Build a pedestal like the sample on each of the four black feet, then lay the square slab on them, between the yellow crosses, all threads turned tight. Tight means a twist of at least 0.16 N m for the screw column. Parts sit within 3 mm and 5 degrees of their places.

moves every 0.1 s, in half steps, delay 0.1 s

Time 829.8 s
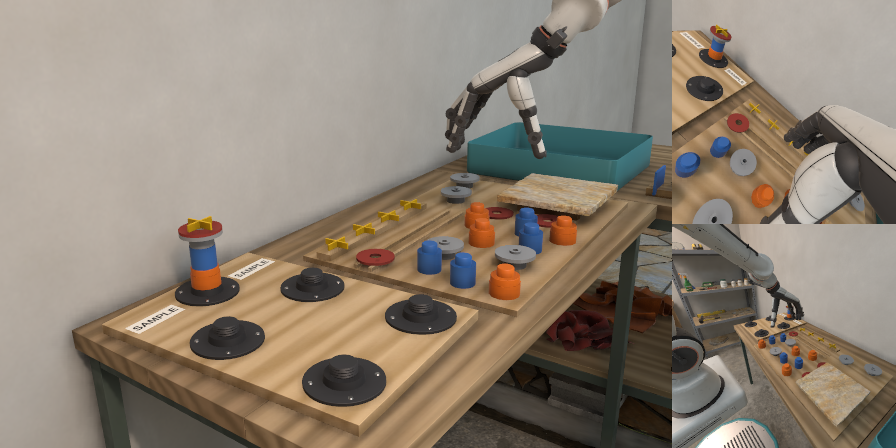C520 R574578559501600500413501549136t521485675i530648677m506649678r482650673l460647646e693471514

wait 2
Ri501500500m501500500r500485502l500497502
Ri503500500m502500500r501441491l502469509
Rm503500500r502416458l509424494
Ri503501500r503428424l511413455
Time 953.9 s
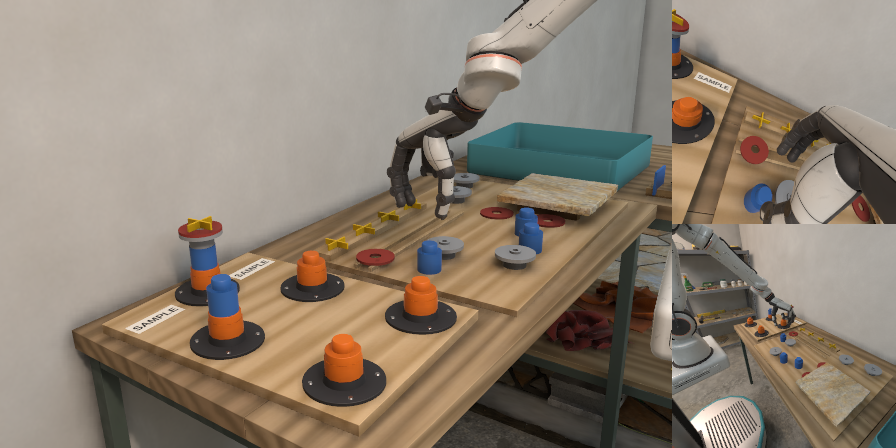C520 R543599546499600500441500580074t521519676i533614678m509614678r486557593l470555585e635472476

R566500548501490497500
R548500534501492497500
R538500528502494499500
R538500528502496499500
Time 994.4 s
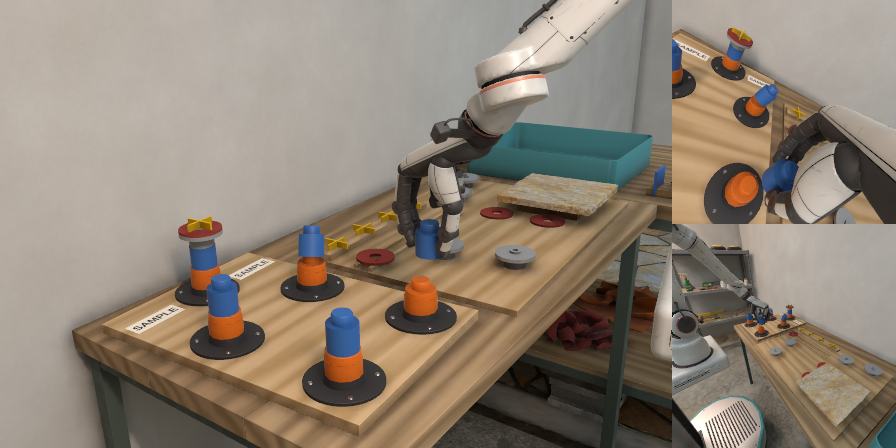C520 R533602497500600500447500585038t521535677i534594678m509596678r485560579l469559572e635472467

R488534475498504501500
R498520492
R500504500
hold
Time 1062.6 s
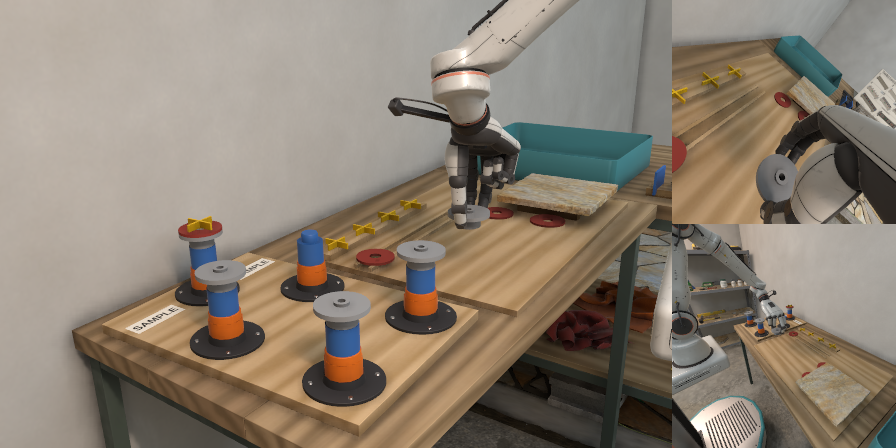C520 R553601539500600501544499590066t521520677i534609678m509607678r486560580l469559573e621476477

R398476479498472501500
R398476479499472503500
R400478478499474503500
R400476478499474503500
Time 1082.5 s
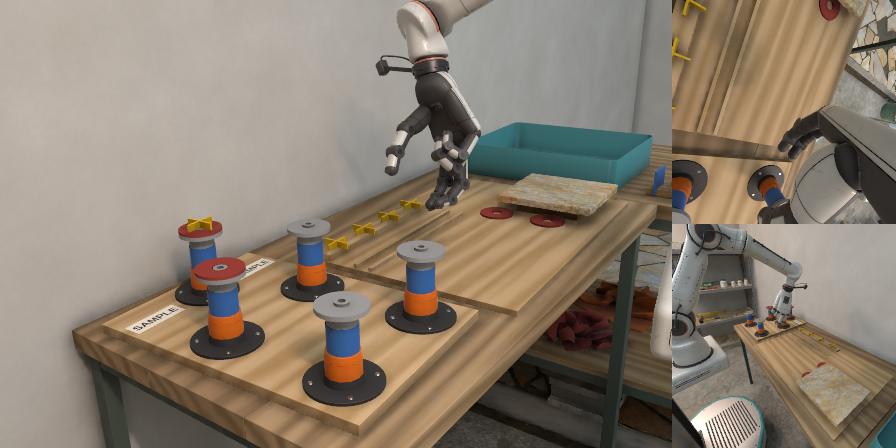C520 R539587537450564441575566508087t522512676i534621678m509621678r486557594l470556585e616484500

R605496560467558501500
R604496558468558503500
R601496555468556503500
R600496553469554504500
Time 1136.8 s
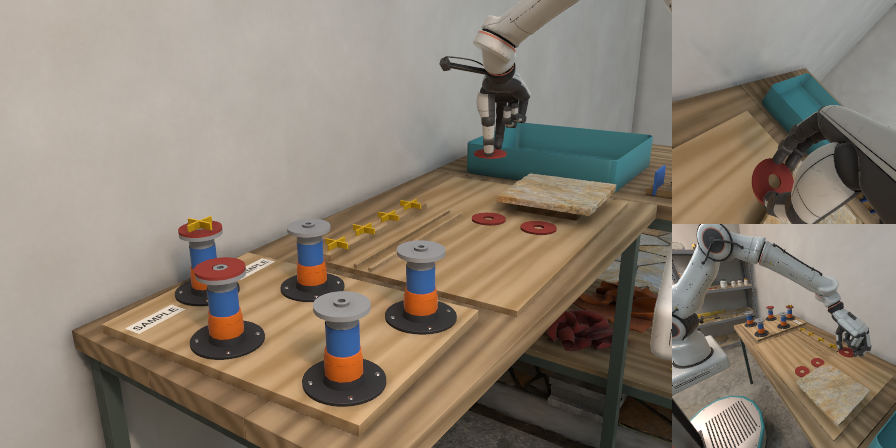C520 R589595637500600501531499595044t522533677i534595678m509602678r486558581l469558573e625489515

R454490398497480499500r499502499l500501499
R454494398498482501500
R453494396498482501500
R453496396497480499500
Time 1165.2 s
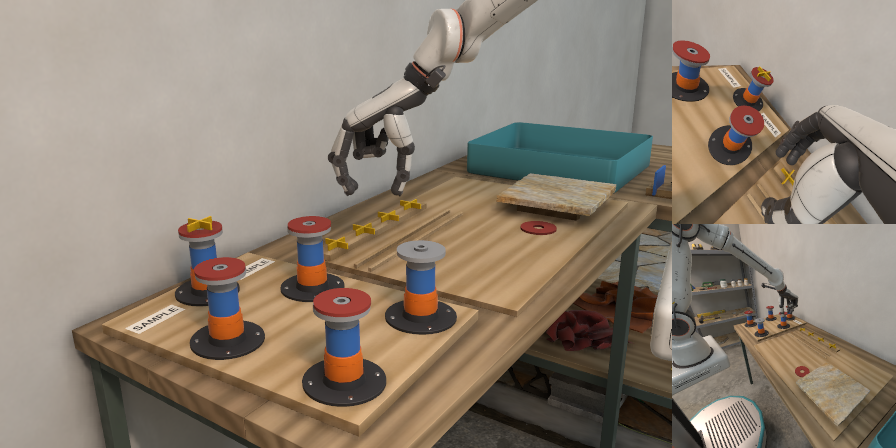C520 R521591545499600500404499528061t521525677i534607678m509607678r486557594l470556585e627475485

R597514552501512497500t500500499i500499500m500499500r499500500l501500500
R597514552501512497500t500503500i500497500m500497500r500500498l501500499
R595514553501512497500t500498501i500500501m500500501r500500502l500500502
R595516553499514498500r500500501l500500501
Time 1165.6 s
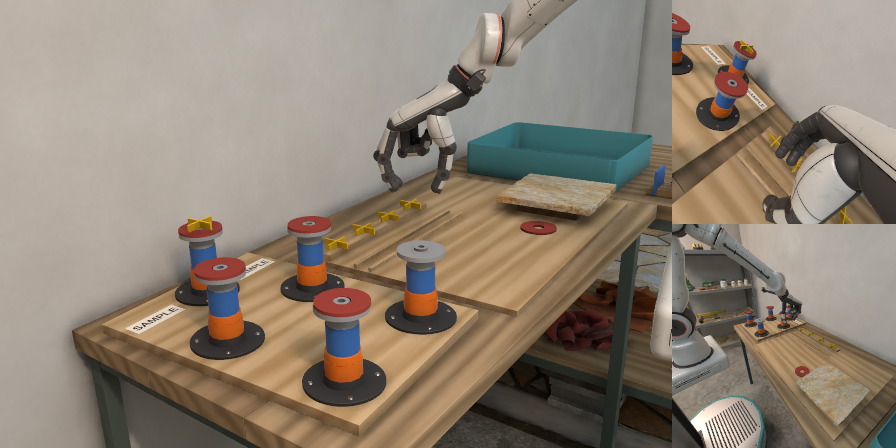C520 R541593556499600500407499537057t521528676i534606678m509606678r486557592l470555583e634474484

R595514553499514498500m500501500
R595514551501512497500
R595516551501512497500
R594514550501512497500
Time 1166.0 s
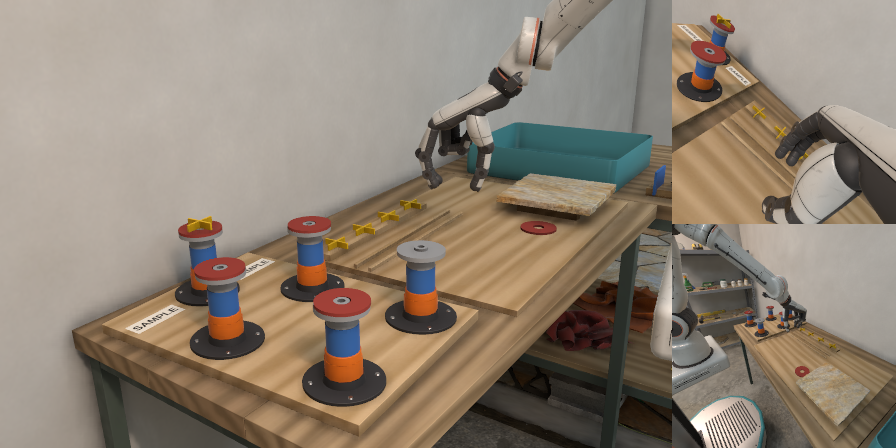C520 R562597568499600500411499546059t521526677i534607679m509606678r486557594l470555585e638473485

R595514551501514497500
R595514551501514497500
R595516551500512496500
R592520551501512497500
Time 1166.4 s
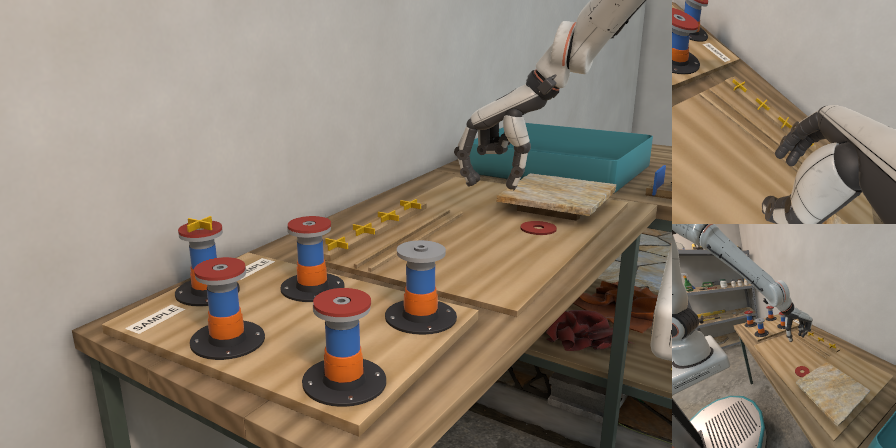C520 R582600579499600500416499555059t521526677i534607679m509606678r486557594l470555585e642474488

R589530550501514497500
R586542547501514497500
R570556539501512497500
R554566529501510497500
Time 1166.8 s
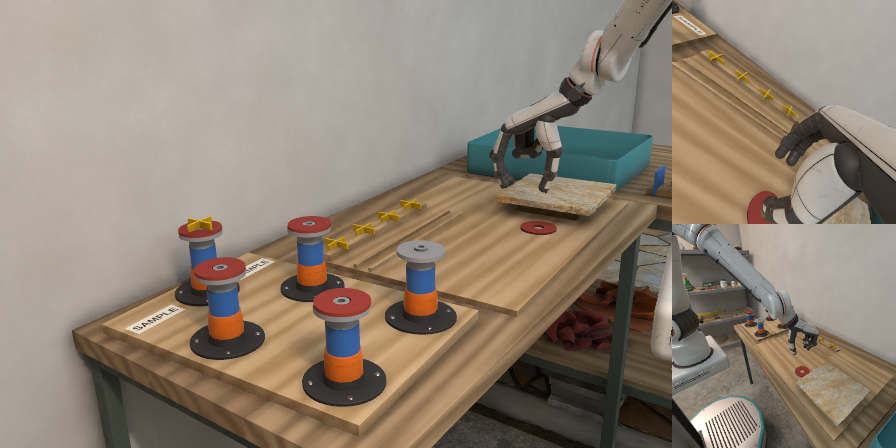C520 R601607589499600499422500563059t521526677i534607679m509606678r486557594l470555585e644476498

R532564515501506497500
R514552506
R504528500
hold
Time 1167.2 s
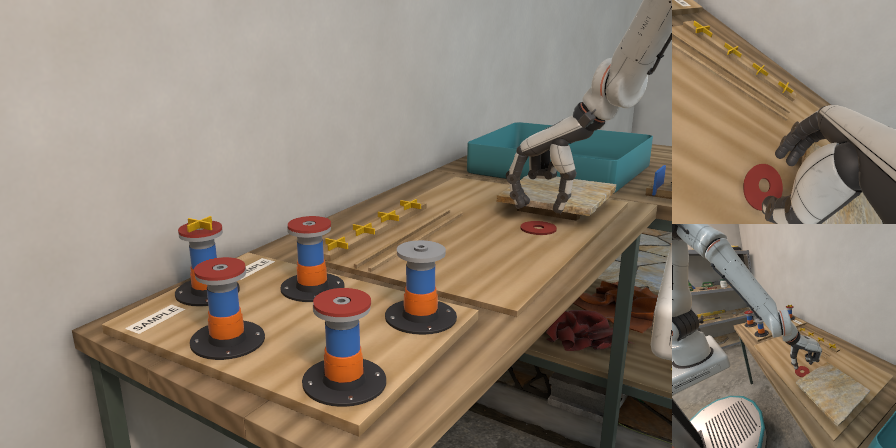C520 R607620593500600499424501565059t521526677i534607679m509606678r486557594l470555585e644480506

R499498498502502499500
hold
hold
R502498499
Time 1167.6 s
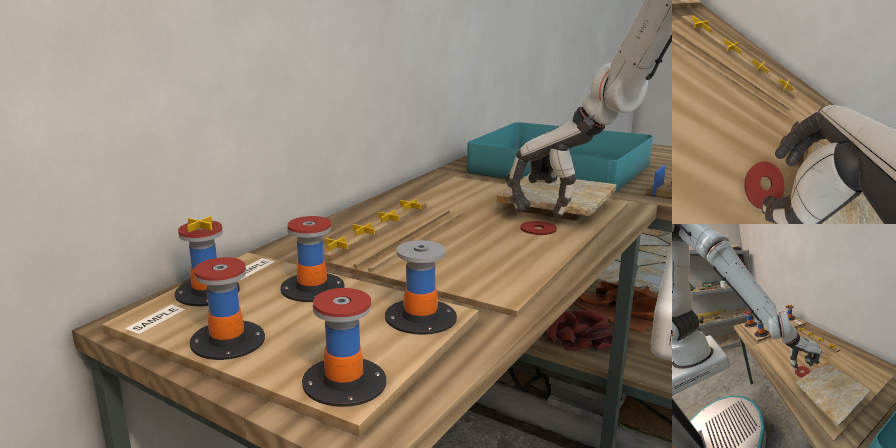C520 R608620593500600500425500566059t521526677i534607679m509606678r486557594l470555585e644480506

hold
R500500500
R497506499
R497510499
R497510499
R497508499
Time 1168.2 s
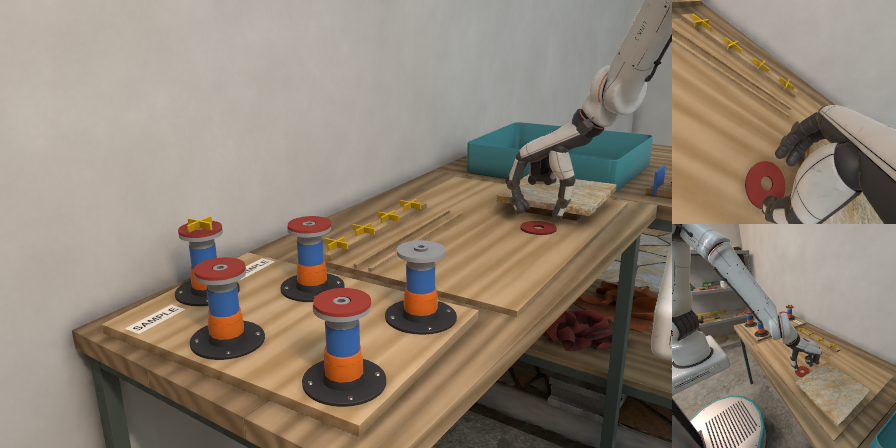C520 R607622593500600500425501566059t521526677i534607679m509606678r486557594l470555585e644480507

R497510499
R497510499
R497510499
R499508498
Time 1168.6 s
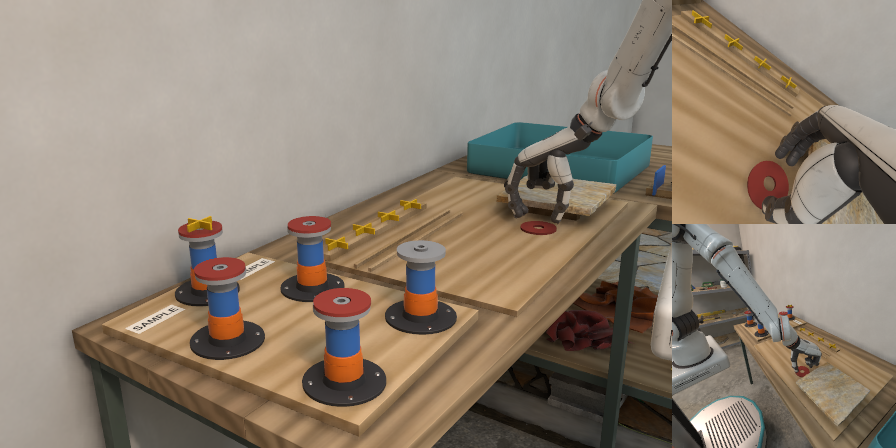C520 R606624593500600500425501566059t521526677i534607679m509606678r486557594l470555585e643481509

R499510498
R501510497
R502508499
R502506499
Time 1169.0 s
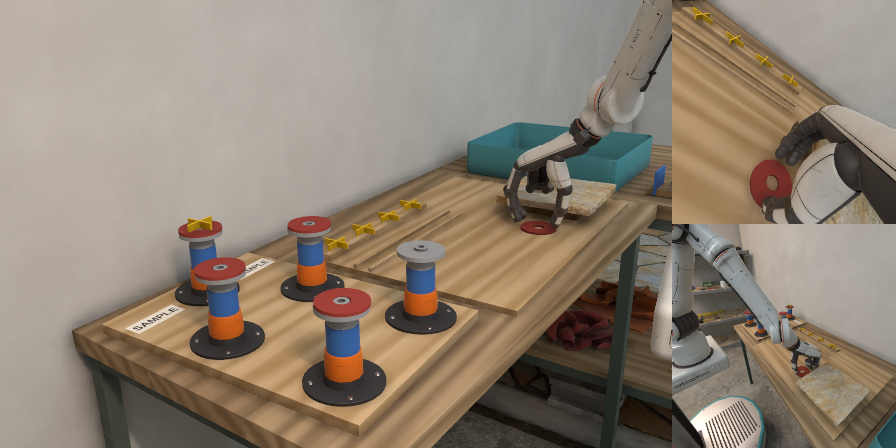C520 R606627593500600500425501566059t521526677i534607679m509606678r486557594l470555585e643482511

R499504498
R499502498
R499502498
R499504498
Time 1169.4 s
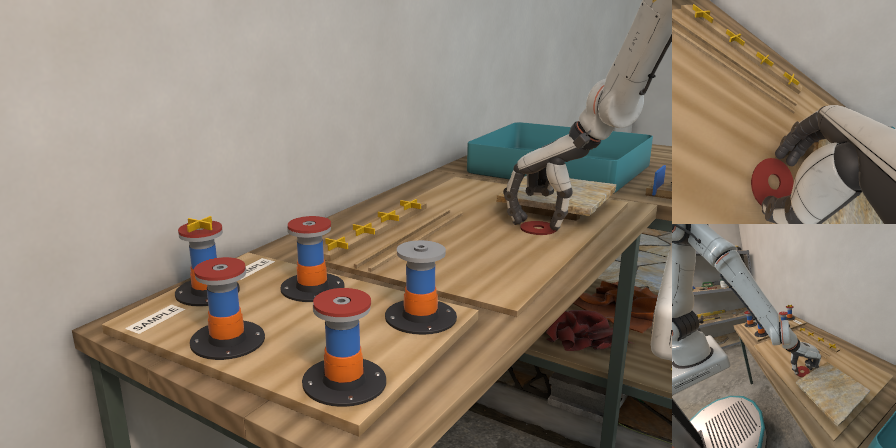C520 R606628593500600500425500566059t521526677i534607679m509606678r486557594l470555585e643483511

R501504497
R499498498
hold
Rt500500499
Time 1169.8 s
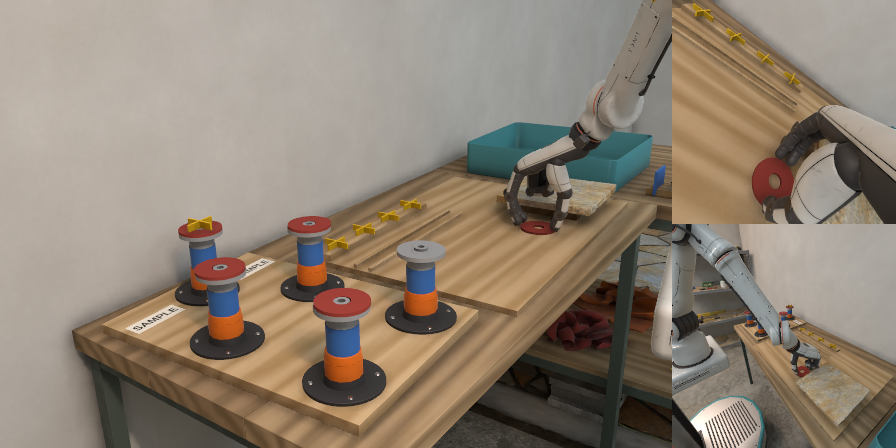C520 R606628593500600500425501566059t521526677i534607679m509606678r486557594l470555585e643483511

R502500499
hold
hold
Rt500502500i500495499m500497500
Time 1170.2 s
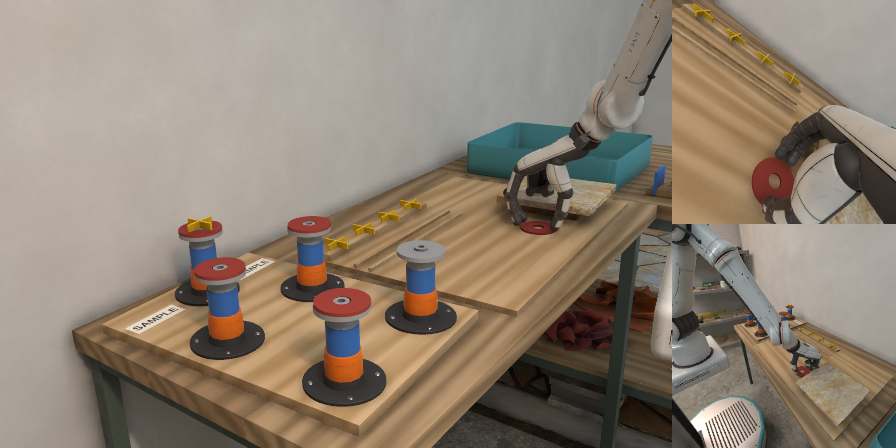C520 R606628593500600500425501566059t521527676i534607679m509606678r486557594l470555585e643483511

R501500497503500501500t500504500i500493499m500495500
Rt500504501m500495500
Ri500495500m501500500
Rt500504500i500496500m500501500
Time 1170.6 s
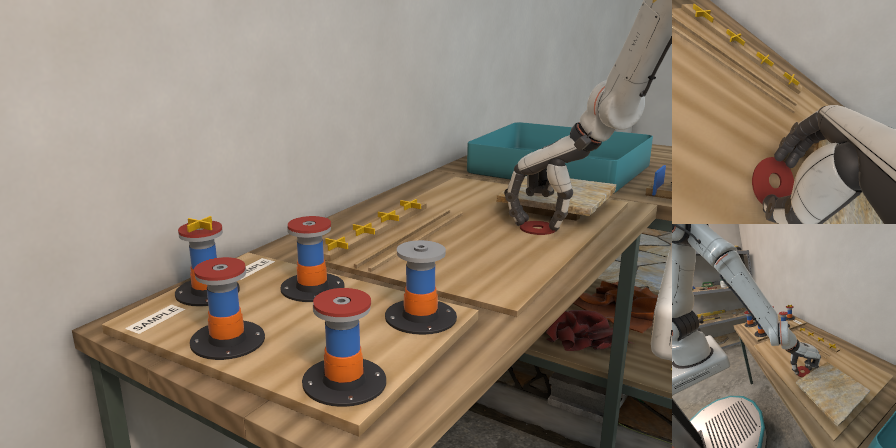C520 R606628593500600501425500566052t521528677i534600678m509603678r486557594l470555585e643483511

Rt500505500i500496500
Rt500506500i500495500
Ri500495500
Rt500506500i500501500
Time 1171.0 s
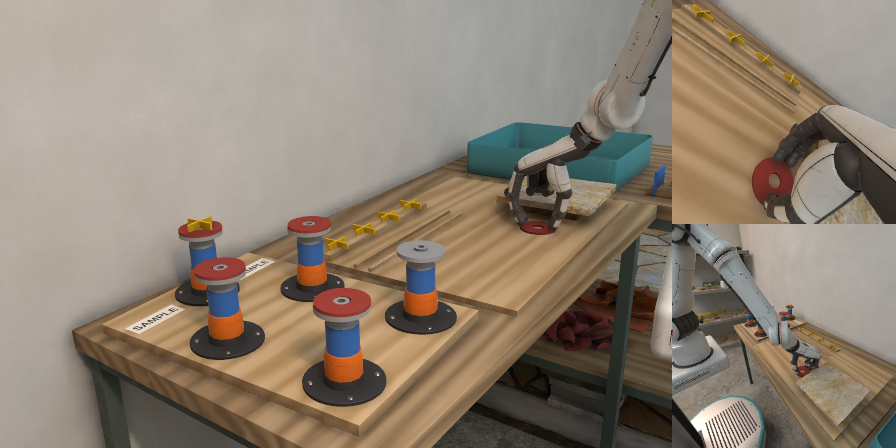C520 R606628593500600501425500566047t521532677i534599678m509604678r486557594l470555585e643483511

Rt501505499i499497499m500498499
Rt501513497i499494498m500494498r500500497l501501497
Rt502520496i499489498m500491498r500500496l501501496
R500498500t502521495m500491498r500500496
R500478500r500500496l501501496
R499452498r500500496
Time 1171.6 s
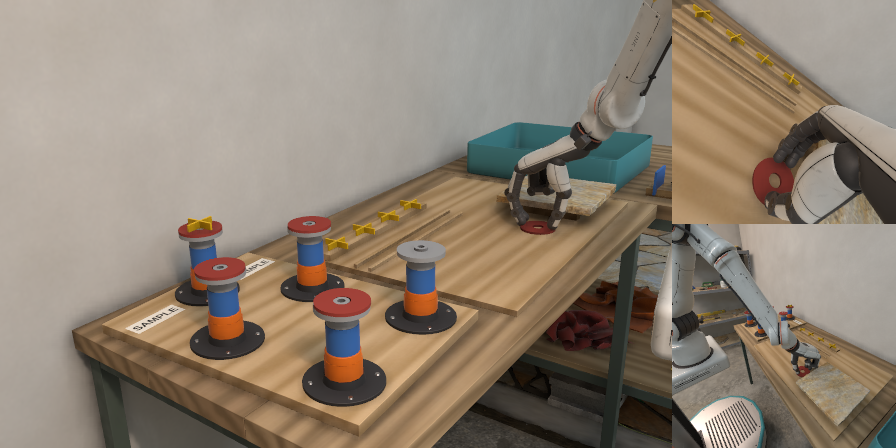C520 R606627593500600500425500566045t520534677i534597678m509603678r486557590l470556581e643482511

R493430490r500501496l501501497
R484422477500502500500r500501496l500501497
R470428457498504501500
R456436439498506501500i498490497r500501496l500501497
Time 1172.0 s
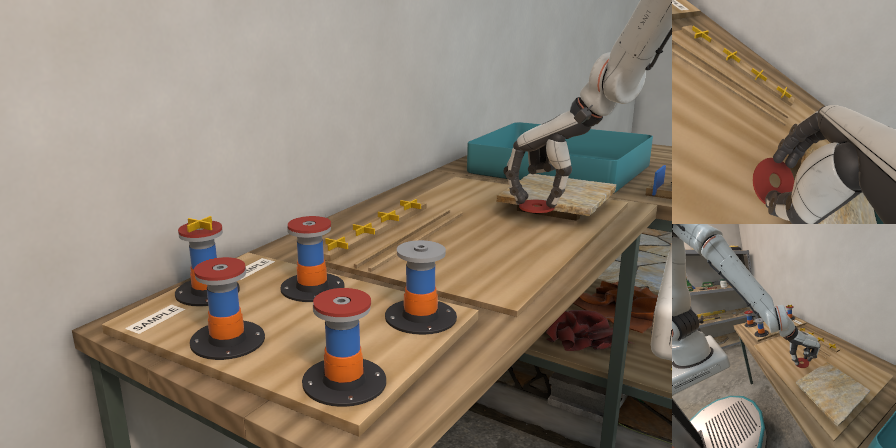C520 R603611588499600501426499567044t520534676i534597678m509603678r486558584l470558576e644475495

R447452428500506500500
R441464422500506500500r500501497l500501497
R440474418498506501500r499501497
R442478419498506501500
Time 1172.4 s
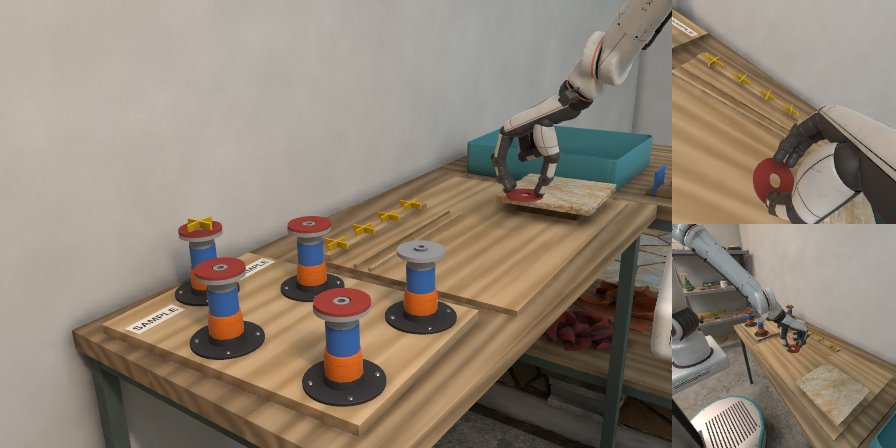C520 R590602572500600501430499571044t519534676i534597678m509603678r486559581l469559573e645471477

R450484431498506501500r499502499
R456486443498506501500
R461488448
R464488451496504502500
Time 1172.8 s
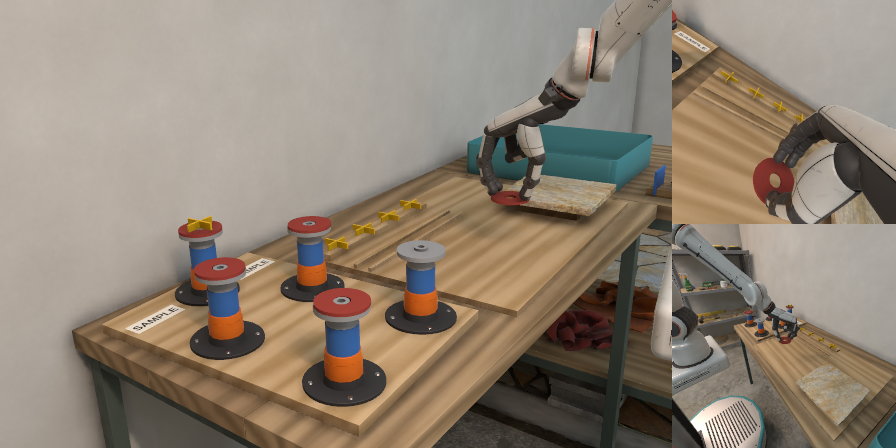C520 R580599558500600502433499574044t519534676i534597678m509603678r485561580l469559572e649471467

R467488456
R469490460498504501500
R471490459498504501500
R467488456
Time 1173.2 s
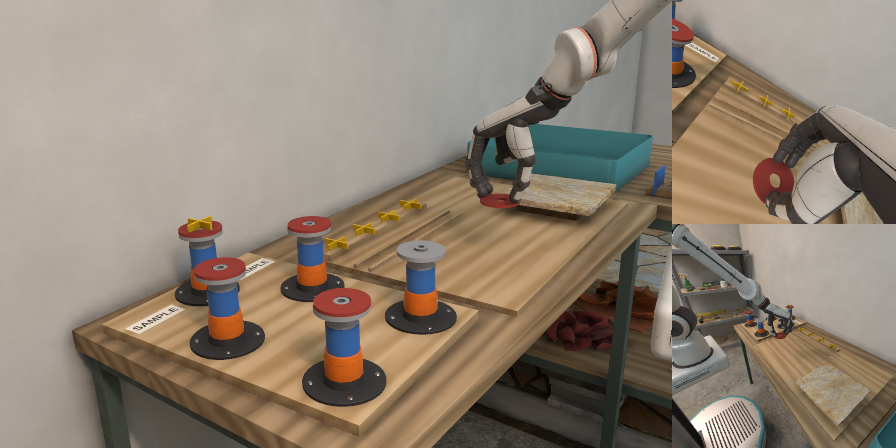C520 R574597549500600501435499576044t519534676i534597678m509603678r485561580l469559572e652471463

R467488456498504501500
R467490456
R465492452498504501500
R456488439498506501500
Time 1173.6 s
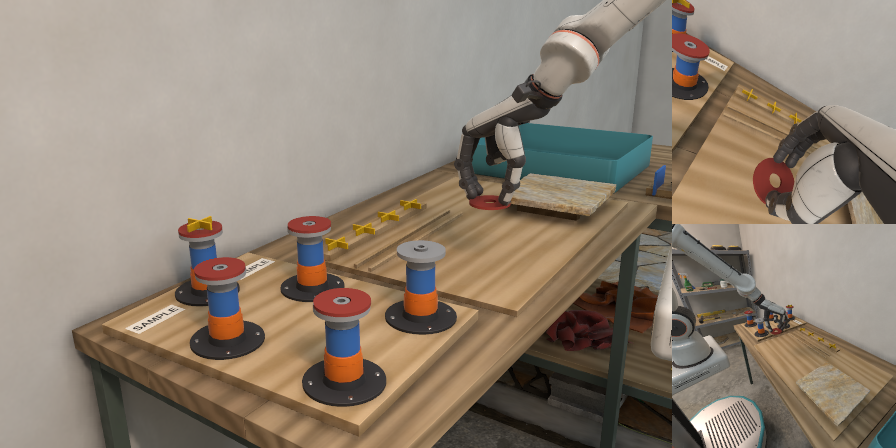C520 R567595540500600501437499578044t519534676i534597678m509603678r485561580l469559572e655471461

R446486426498506501500
R440484420498506501500
R440484418498506501500
R439482417497506499500
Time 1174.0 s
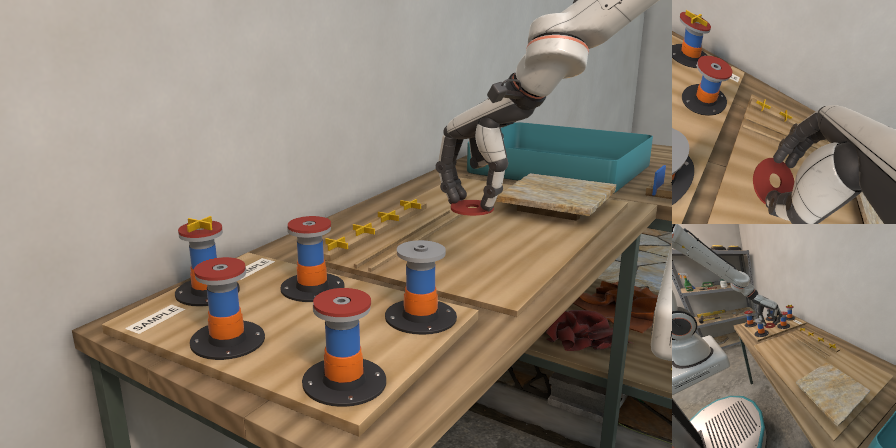C520 R554591523499600502441498581044t519534676i534597678m509603678r485561580l469559572e657471463

R441484417496508500500
R439486417496508500500
R441492417497506499500
R442500419497506499500
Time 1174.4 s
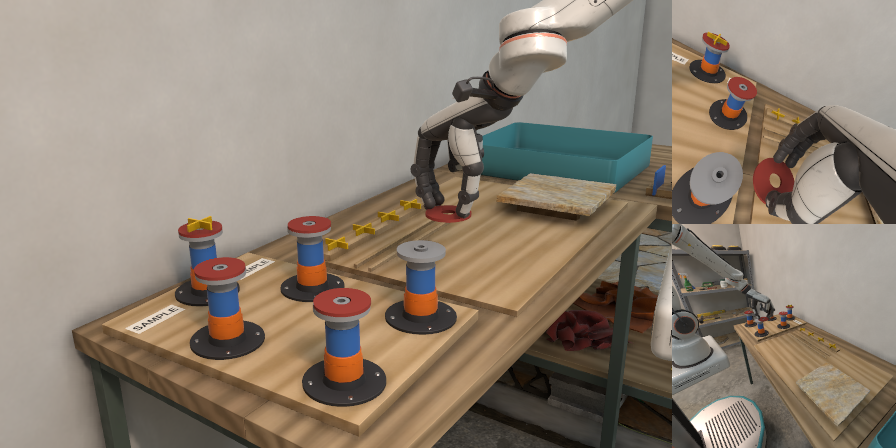C520 R540588505500600502446498584044t519534676i534597678m509603678r485561580l469559572e650471467

R449510429496504500500
R462524450496502502500
R479532470
R491524487
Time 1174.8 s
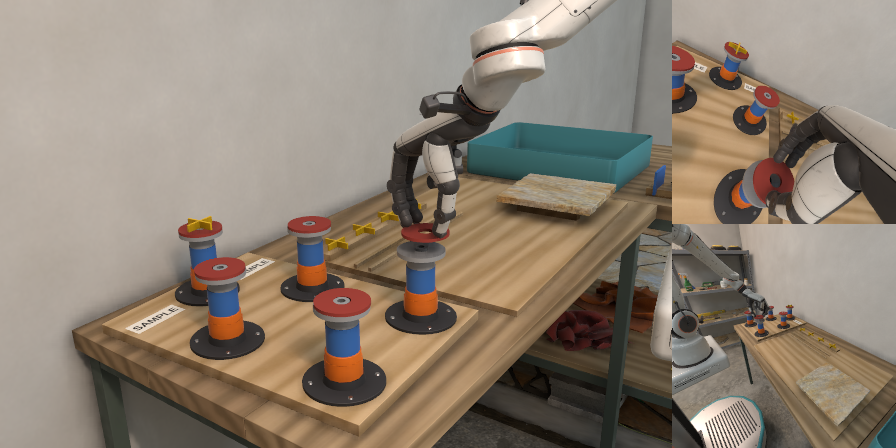C520 R532592493500600501448499586044t519534676i534597678m509603678r485561580l469559572e640471467

hold
hold
hold
hold
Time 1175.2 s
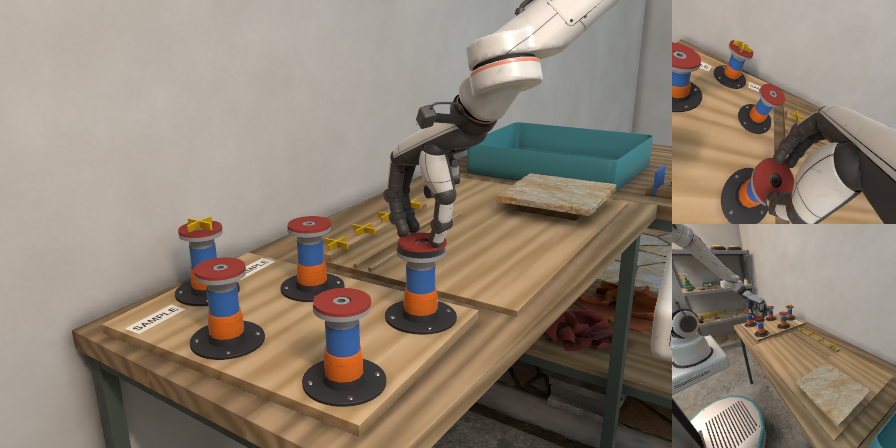C520 R531593493499600501448499586044t519534676i534597678m509603678r485561580l469559572e639471467

R503500505
R501502511
R501504511
R501506506
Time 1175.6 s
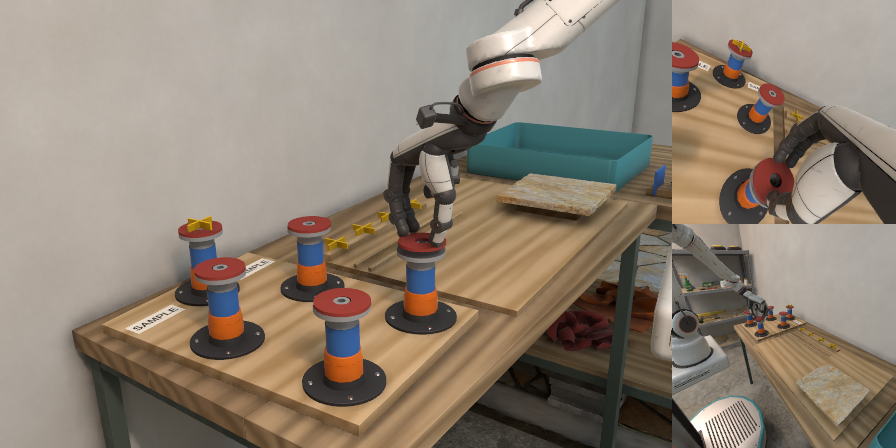C520 R531594494499600500448499585044t519534676i534597678m509603678r485561580l469559572e638471467

R501506502
R503506501
R503506501
R503506501
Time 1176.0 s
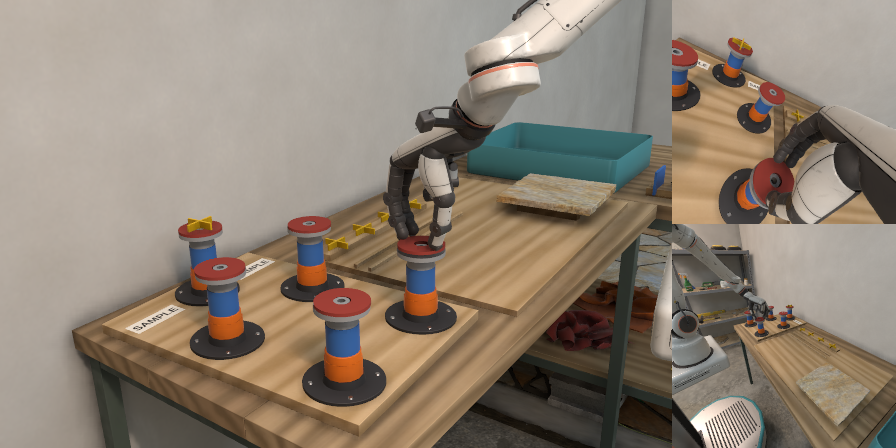C520 R531596494499600500448499585044t519534676i534597678m509603678r485561580l469559572e637471467

R503506501
hold
R503498501
hold
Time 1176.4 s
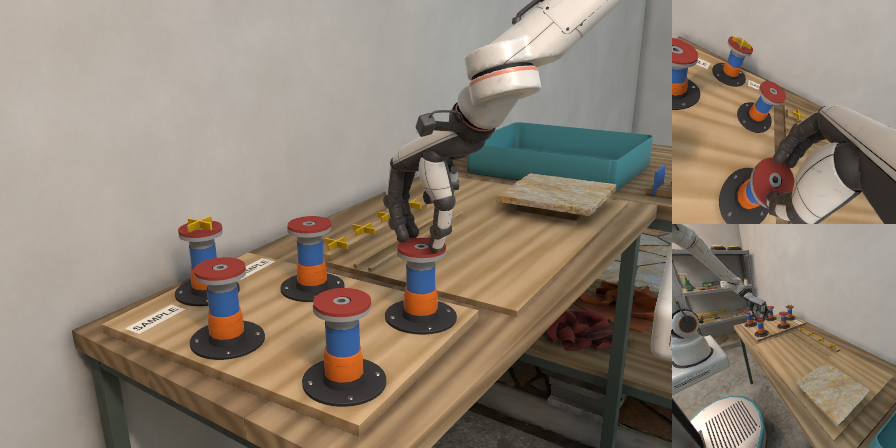C520 R531596494499600501448499586044t519534676i534597678m509603678r485561580l469559572e637471467

hold
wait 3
R500498500500502500500r500501499
Rt503513497i499494498m500495498r500500502l501499502
Rt502500499i500504499m500502499r500499505l502497504
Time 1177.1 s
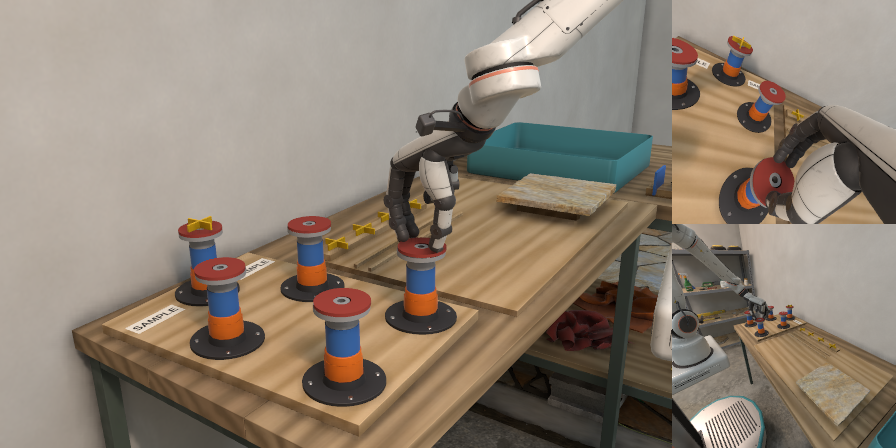C520 R531596494499600501449499586045t519534676i534598678m509603678r485561580l469559572e637471467

R503496501t502490500i500512500m500507500r500498508l501498506
R503490501t502488500i500513500m500508500r500498506l501498510
R503482501t501488501m500506501
R501472502t500495500i500503500r500500503
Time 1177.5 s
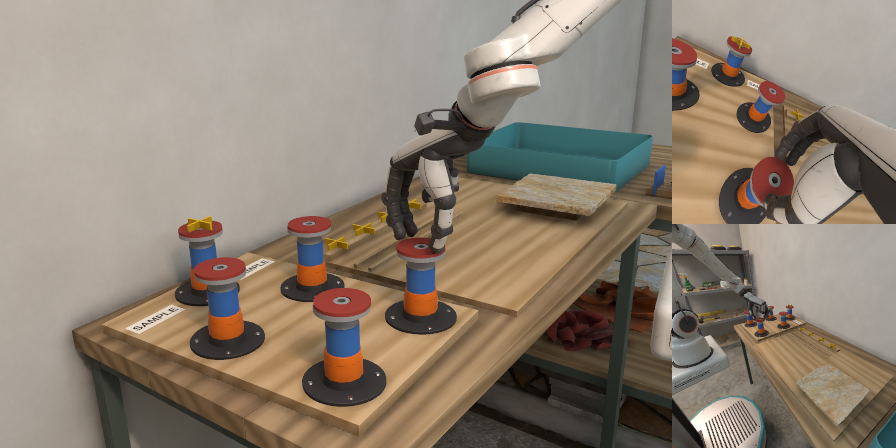C520 R531595494499600501449499586063t521525676i534610678m509610678r486558588l470556581e638471467

R501468502r500500503
R501478502r500500503
Rr500500503
Rr500499502
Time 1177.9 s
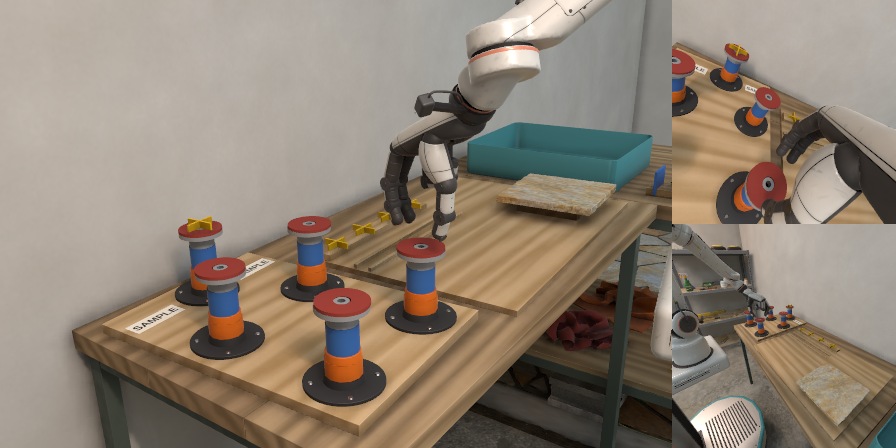C520 R531590494499600501449499586067t521522676i534611678m509611678r486558591l470556584e640471467

R502500499r500499502
hold
Rt500496501i499505501m499493497
Rt499485502i495515502m498471482
Rt500477502i493528501m498454454
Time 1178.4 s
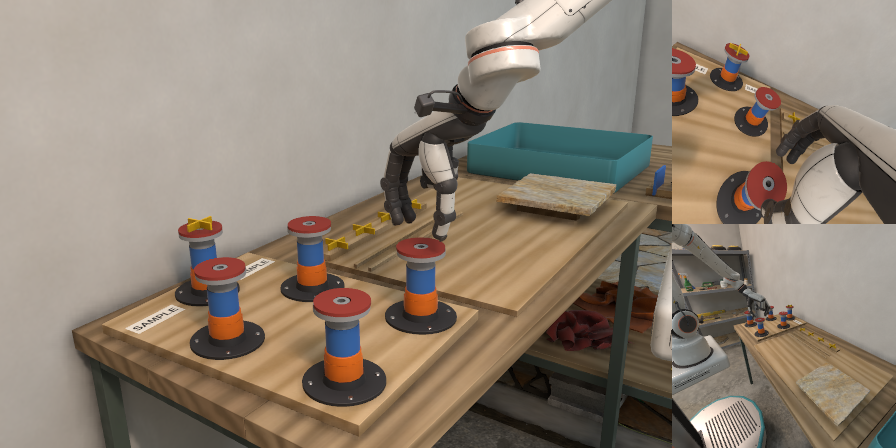C520 R531590494499600501449499586069t521520677i533614678m509607676r486557593l470556584e640471467

Rt501474500i490531498m500462441
Rt501476497i492521497m501480453
Ri495510497m501498476
Rm501499488
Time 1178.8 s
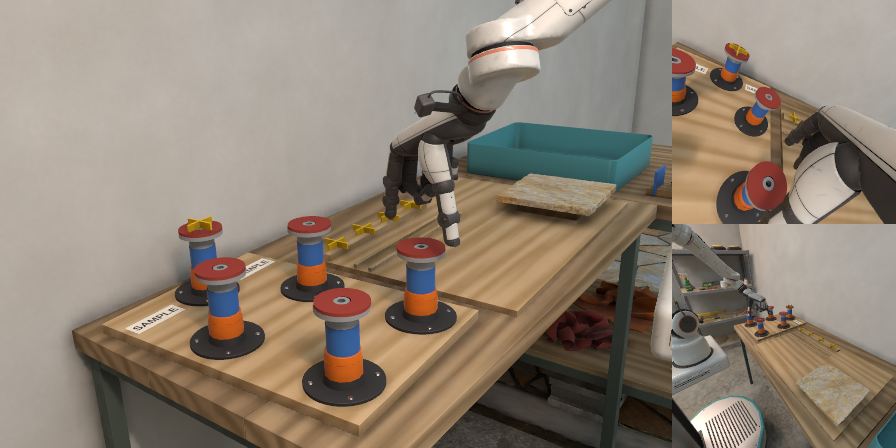C520 R531590494499600501449499586095t522488676i522648677m508562614r486557593l470556584e640471467

hold
R502496504t500502501i500497501
R502482517499498498500t500508501i500492501m500500499
R504470536t500511501i500488501
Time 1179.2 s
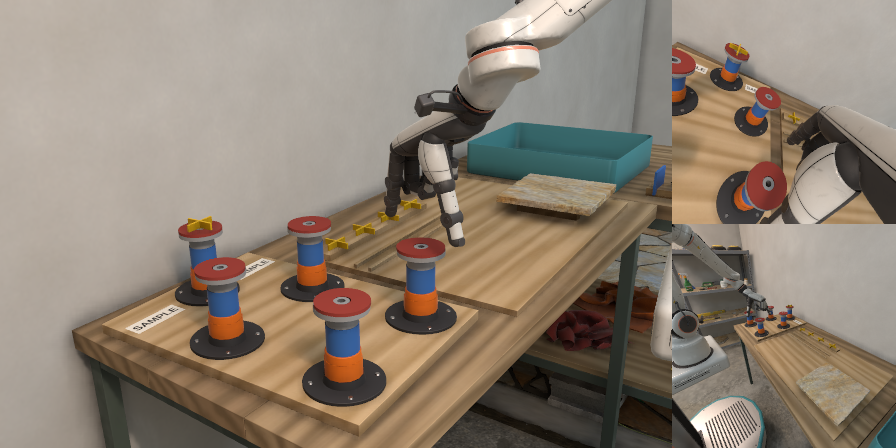C520 R531590495500600500449499586097t522485675i522645677m509562605r486557593l470556584e641471467

R506474562500496500500t499514501i499490500
R507484586500494500500i499494499
R507498599500492500500i500494499
R508504607501492502500t500503498i500490499
